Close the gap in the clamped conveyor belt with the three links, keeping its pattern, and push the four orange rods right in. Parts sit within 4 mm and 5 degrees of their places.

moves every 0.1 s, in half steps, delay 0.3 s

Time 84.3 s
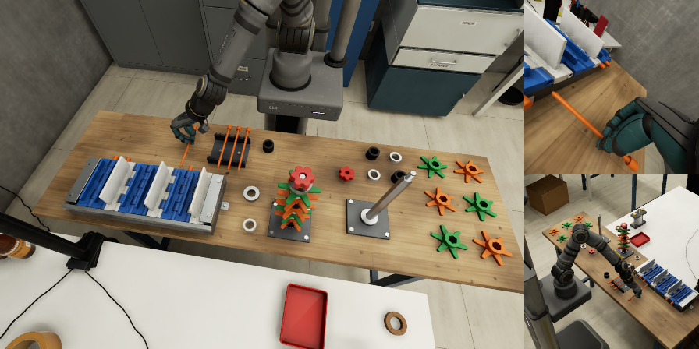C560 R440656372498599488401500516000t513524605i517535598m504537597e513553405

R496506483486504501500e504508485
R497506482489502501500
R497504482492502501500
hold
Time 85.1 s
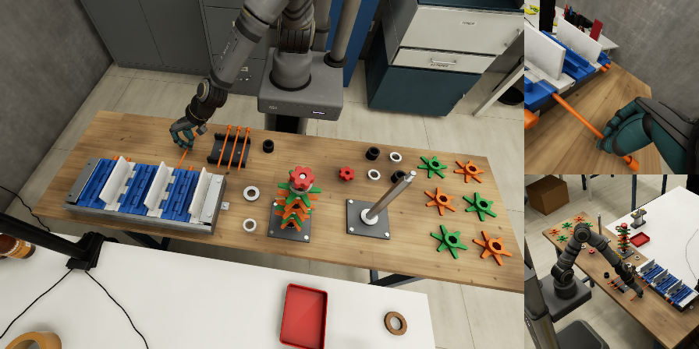C560 R439658368496597476402501520000t512524605i517535598m504537597e515555401

Rt499486499i500500499m500500501
Rt497475498i500500498m501500502
Rt497472497
Rt498480498m500500501
Rt499493499i500500501m500500499
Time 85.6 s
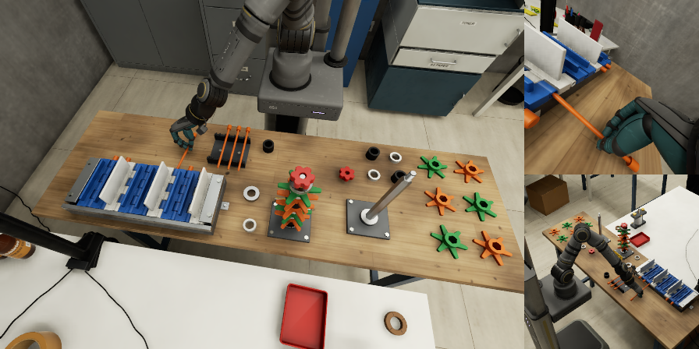C560 R439658368496597476402501520002t512522605i517535598m504537597e515555401

hold
Rt500504501m500500499
hold
Rt500503501
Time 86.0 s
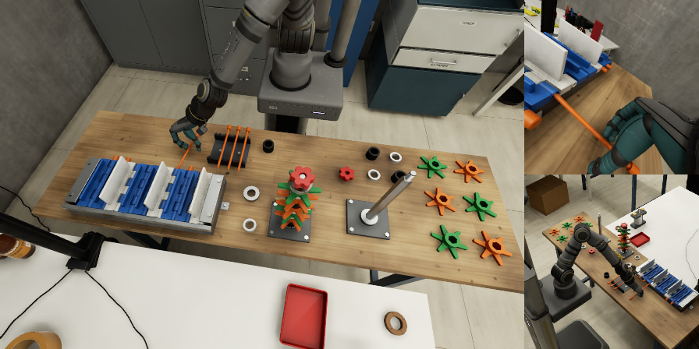C560 R439658368496597476402501520028t509496603i517535597m504537598e515555401

hold
hold
hold
R496492502503500500500t504500500i501518508m499515508
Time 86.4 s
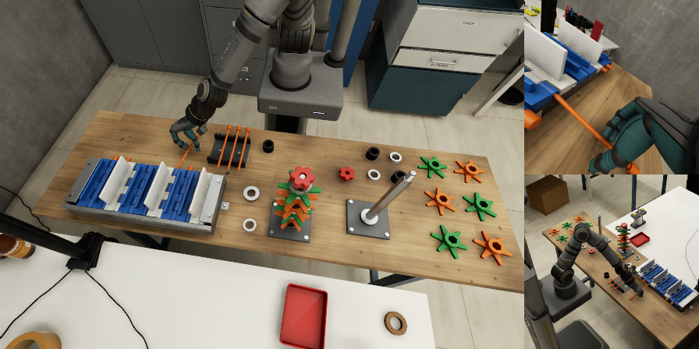C560 R439658368496597476402501520024t509499604i517535597m504537597e515555401

R495484509508498499500t504505500
R502480533517496498500t503509500
R511484559524496496500t501510500
R517492579529496496500t500512500m500502500
R522500583532496496500t500515500
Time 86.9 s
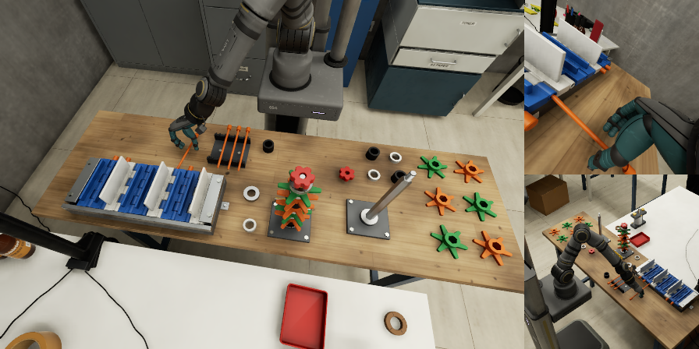C560 R439656369497598479402501519035t512502605i518550604m504550605e514554402

R529510566524496496500t500511500
R536516538514498499500t501512498i500493498m500497499
R540520515t500503499i500500501m500500501
R539520504t500503499i499500500m500499500
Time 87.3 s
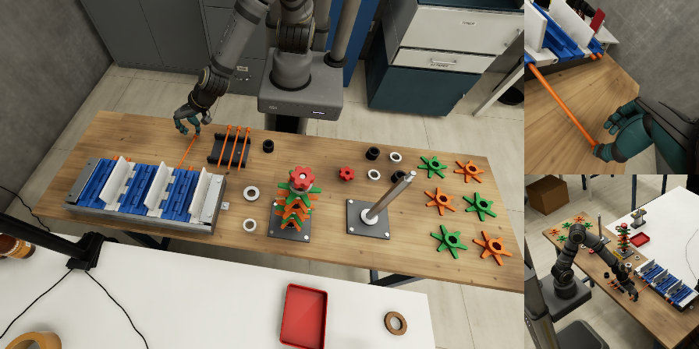C560 R442655383500600496401500516023t512517605i518552605m504553605e513550410

R526514501t501516495i499493497m500496498
R511508499t500500501i500502500m500501500
R501502498t500500501i501500500m500501500
Rt501507498i500496499m500498499
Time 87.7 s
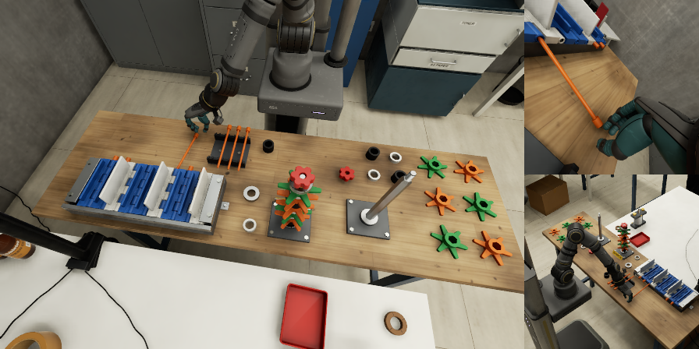C560 R449658386500600500401500516015t513524604i517551605m504552605e516550410

Rt500498501i500503501m500501501
Rm500502501
R497502497500498500500t499494502
R495504493501498498500
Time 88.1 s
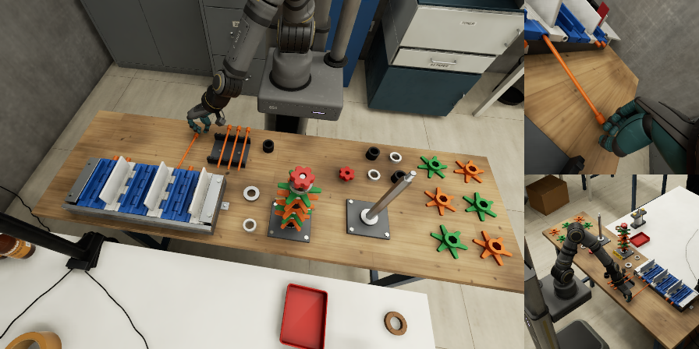C560 R450659386500600500401500516004t514531603i517547604m504550604e517550410

R495502491
R496500489
R498498490
R496496492i501501500
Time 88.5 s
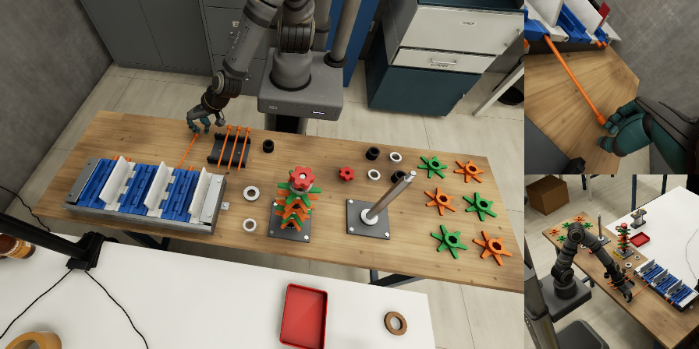C560 R450659385500600500401500515013t513526604i517552605m504553605e516550409

R497490495
R495482496
R495474496
R494470495
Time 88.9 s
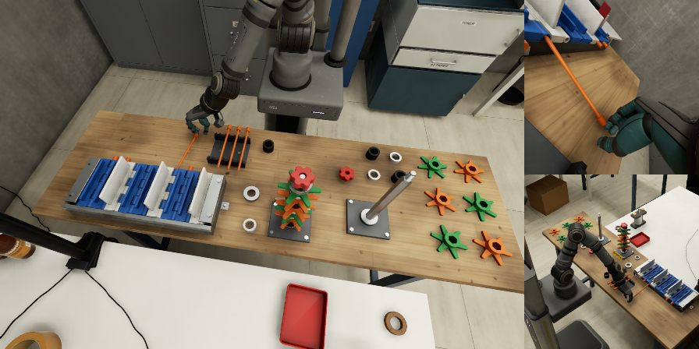C560 R449659385501600501401500516014t513526604i517552605m504553605e516550409

R495470493i502500500
R495472491
R494480485
R495490478
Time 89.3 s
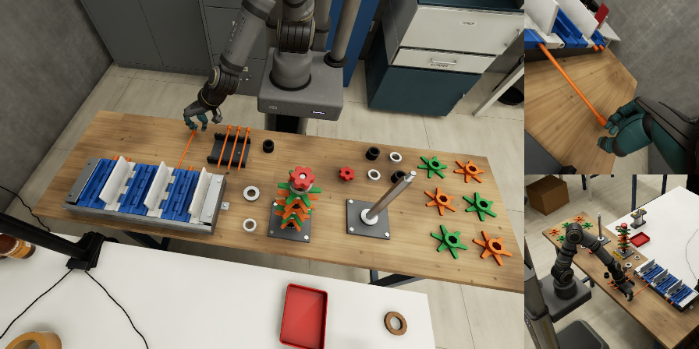C560 R448655385501600501401500516014t513526604i517553605m504553605e516549413

R494496461
R492498441
R491500420
R489500407
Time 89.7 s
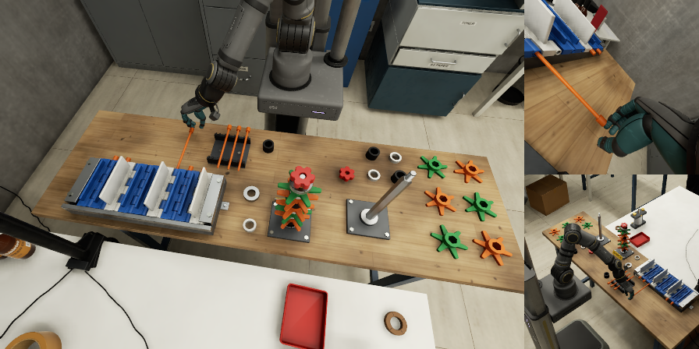C560 R448652384501600501401500516014t513526604i518552605m504553605e516548415

R488500402i502501501
R490498400
R490498400
R488500402
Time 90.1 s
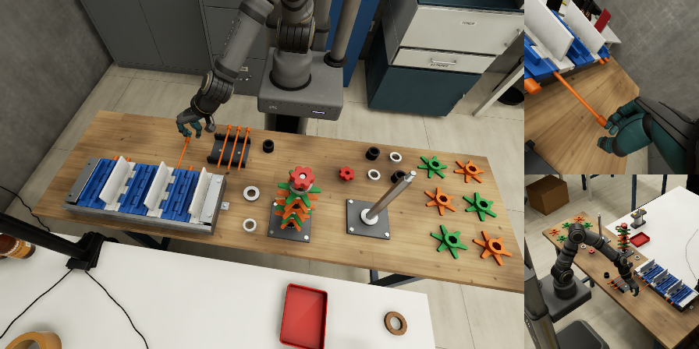C560 R446652373501600501401500517014t513526604i517553605m504553605e515550409

R489500410
R492500423
R493498440i502502500
R496500452
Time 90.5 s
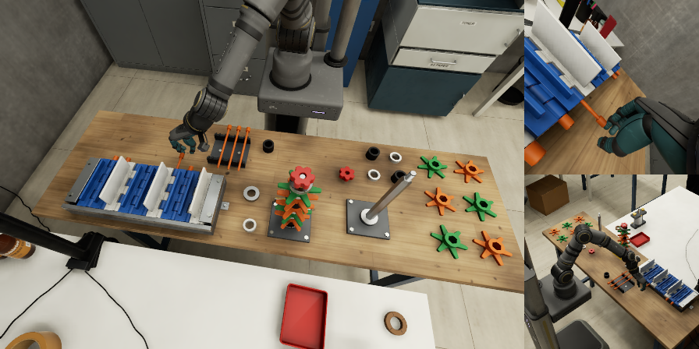C560 R443652358501600501401500517013t513526604i517552605m504553605e512556401

R497500466i502503500
hold
Ri503504501
hold
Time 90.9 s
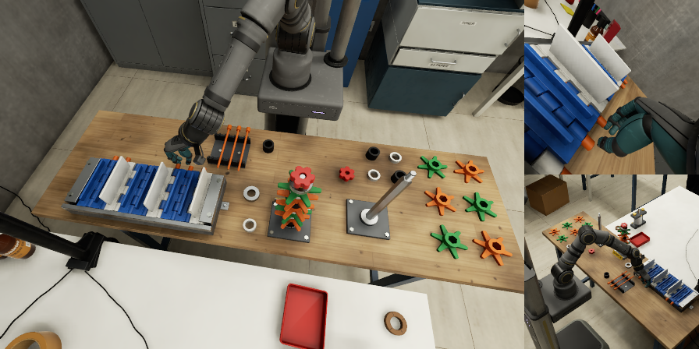C560 R442652350501600501401500516013t513526604i517551605m504553605e510560396

hold
R503496503
R506488524i503505502
R513468547e512458551
R524452565
R550462568i498498499
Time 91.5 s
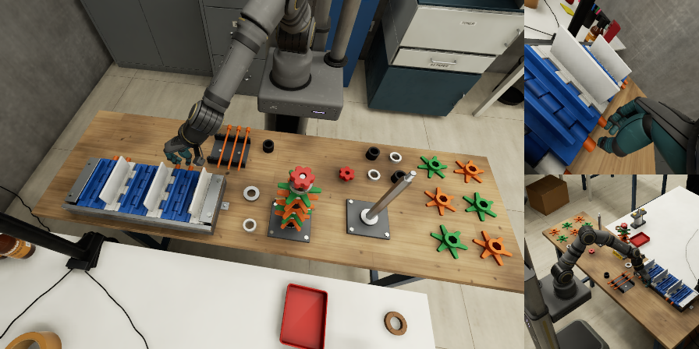C560 R442652350501600501401500516014t513526604i518552605m504553605e511560396

R578484562500500500500i498497499
R598504558i498497499
R599512554
R582512545
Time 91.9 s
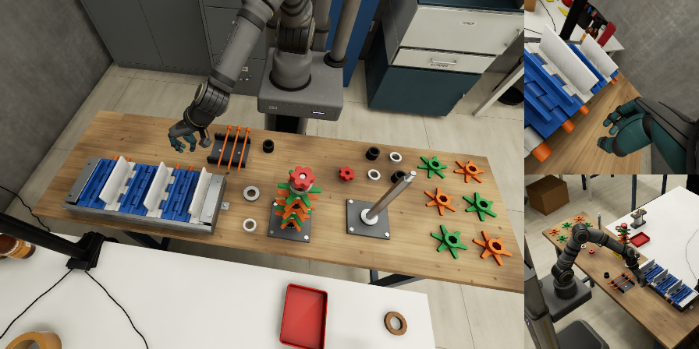C560 R447645359500600500401500515015t513526604i520556606m504553605e514552406

R560510534
R534506518
hold
R502500501500502500500
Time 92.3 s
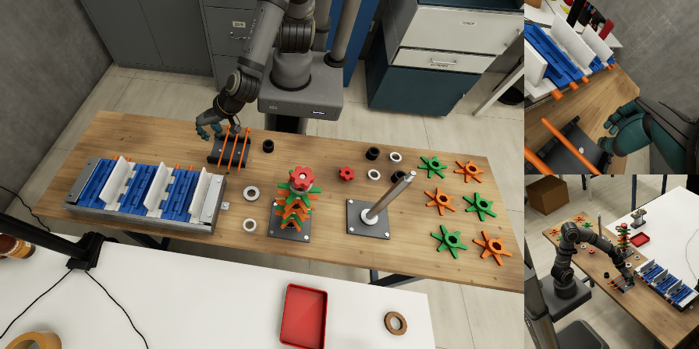C560 R464647369500600500401500515014t513526604i518553605m504553605e520546417

R500500500
hold
hold
R498500499t499492500i500494500m500494500
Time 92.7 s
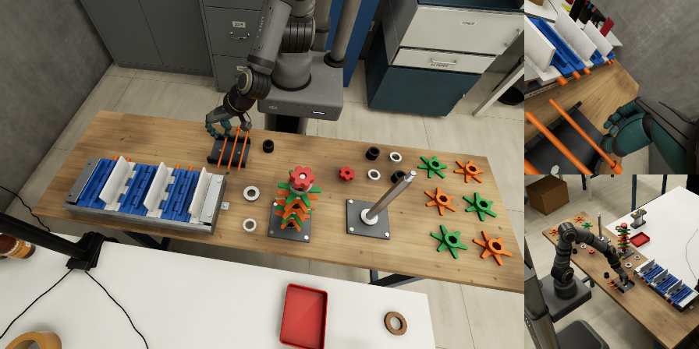C560 R468647371500600500401500515014t513526604i518553605m504553605e521546420

Rt499490500i499482492m501485492
Rt499491500i499484493
hold
Ri500496497
